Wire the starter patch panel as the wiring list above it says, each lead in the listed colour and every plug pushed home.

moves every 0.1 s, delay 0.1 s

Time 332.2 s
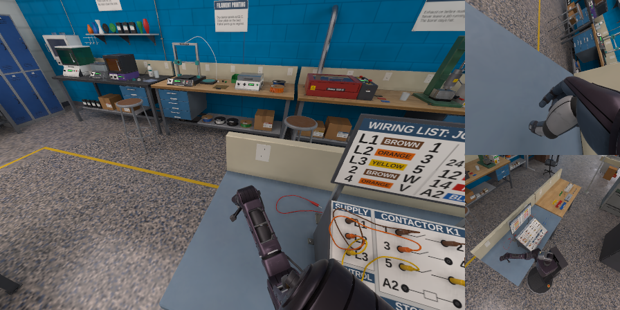C536 R511657367532595507444512582015t513520604i513560606m505537563r492534555l482533550e535630286 E457535

hold
R507491493500502500500e545487511
R515483484499504499500e586466523
R526479473497506498500e601443528
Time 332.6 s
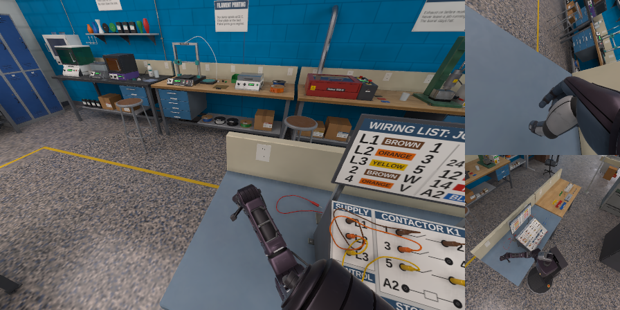C536 R513655365532594507445512583015t513520604i513560606m505537563r492534555l482533550e541629288 E457535

R532479467496507499500e587432523
R537479469496508498500e570432514
R542483478496509498500e553439505
R547490496496509498500e538445503
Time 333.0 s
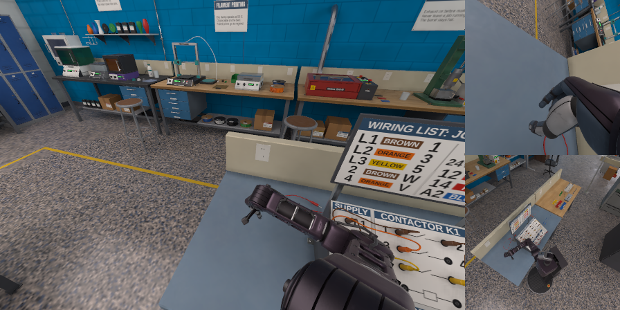C536 R526647354535594500454517587015t513520604i513560606m505537563r492534555l482533550e575605297 E457535

R548497511496509498500e526451505
R547503524496509498500e514462508
R543508529497508498500e504479508
R540514530497508498500
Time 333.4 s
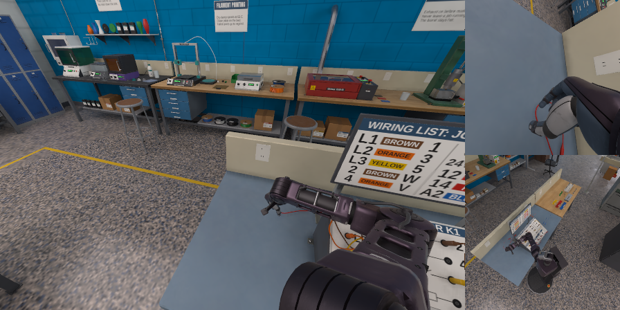C536 R545646360537593491466523591015t513520604i513560606m505537563r492534555l482533550e587586299 E457535

R536519527498508497500
R526523519498506498500
R515525511499504498500
R506517505
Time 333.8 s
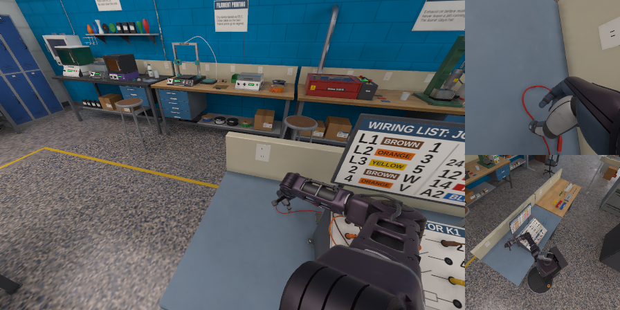C536 R559655369538591484475527593015t513520604i513560606m505537563r492534555l482533550e585584302 E457535

hold
hold
hold
hold
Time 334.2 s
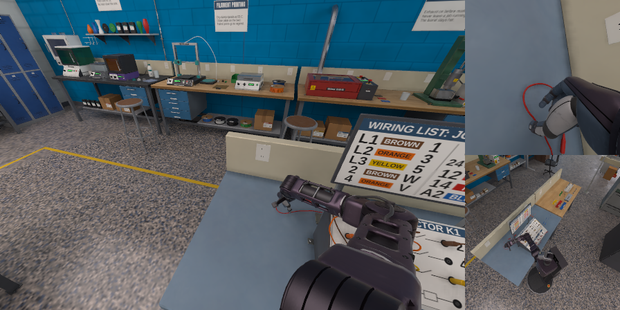C536 R560658370539591483477527593015t513520604i513560606m505537563r492534555l482533550e583586303 E457535

R499508499
R499515498500500501500
R500517498
R500513499
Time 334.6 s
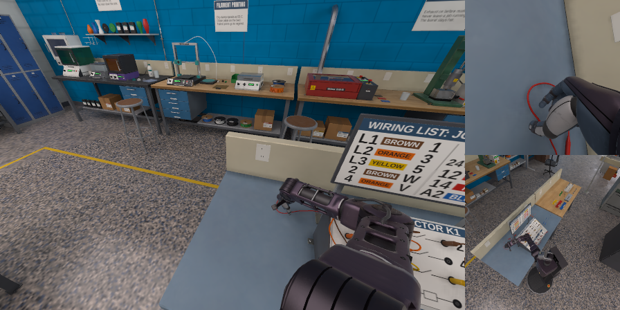C536 R560662370538591483476527593015t513520604i513560606m505537563r492534555l482533550e582588303 E457535

R499507499
hold
hold
R499501500
R499502500
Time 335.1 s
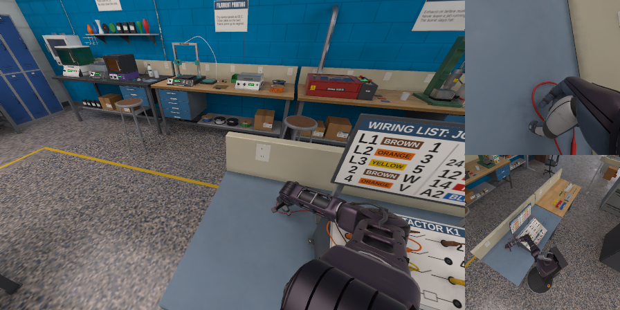C536 R560664370538591483476527593015t513520604i513559606m505537563r492534555l482533550e581591302 E457535

hold
hold
R495501490499500500500
R489501480497499501500
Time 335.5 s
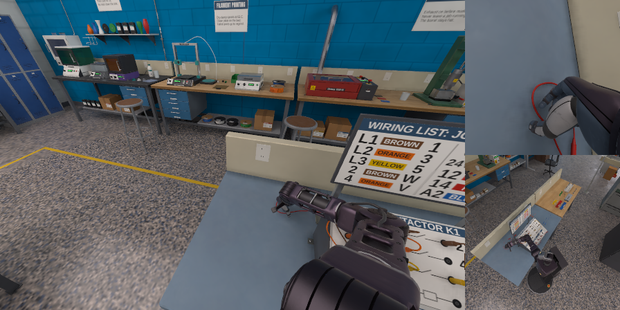C536 R560665370538591484476526594014t513520604i512558605m505536563r492534555l482533550e581591303 E457535

R486501473495498503500i501500500
R485501470493496505500
R484501470492495506500
R484501470492495506500i500501500
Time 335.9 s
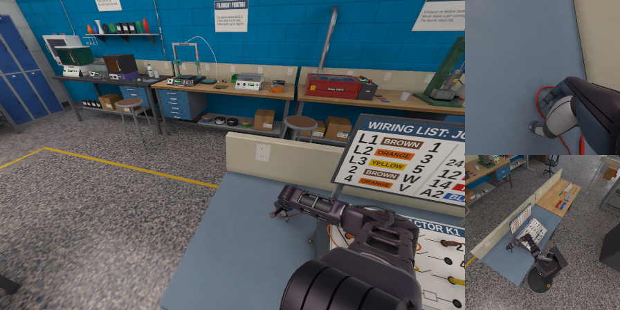C536 R555664361535592480473530591014t513520604i513558605m505537563r492534555l482533550e584590300 E457535

R484501470492496505500
R483500469491496505500
R483500469491496506500i500502500e505495496
R484500470491495506500
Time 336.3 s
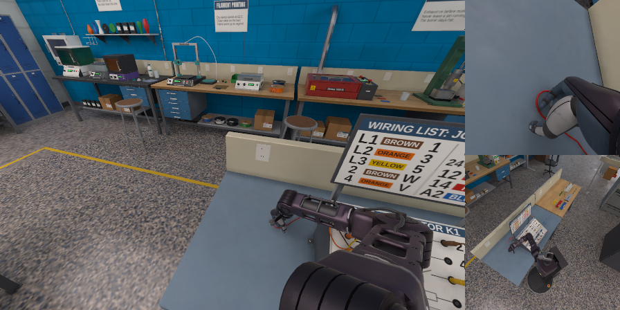C536 R549664349530592473464537586014t513520604i513558605m505537563r492534555l482533550e587588297 E457535

R484500470492495505500
R483500470492495505500
R483500470492496506500
R484500471492496506500
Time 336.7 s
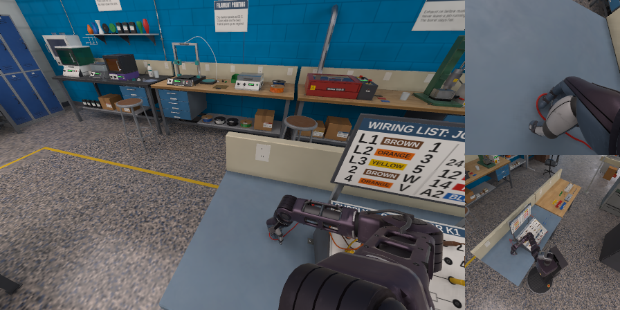C536 R542664337525590465456543579014t513520604i513558605m505537563r492534555l482533550e589587295 E457535

R484500471492495506500i499502501
R484500472492495505500
R483501471492496505500
R483501471492496505500
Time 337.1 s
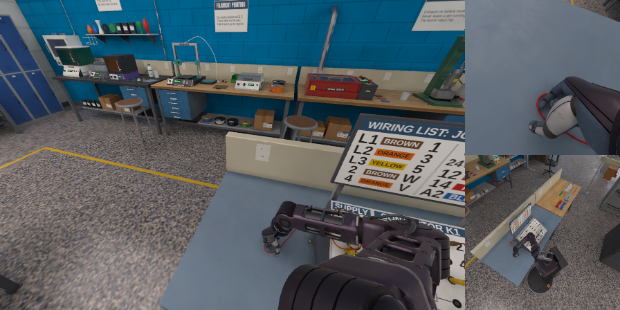C536 R536664326520588457447547571015t513520604i513558605m505537563r492534555l482533550e590587293 E457535

R483501471492495506500
R484501472492495506500
R483501471492495506500
R483501472492496505500i500503501
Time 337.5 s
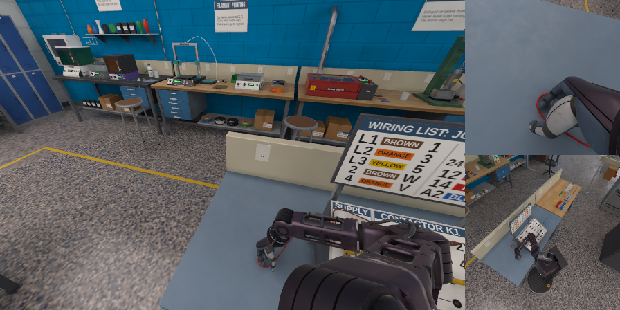C536 R530664314517584449439550562014t513520604i512558605m505537563r492534555l482533550e590589291 E457535

R485501475493496505500
R488500480494497504500
R494495490
R499488499
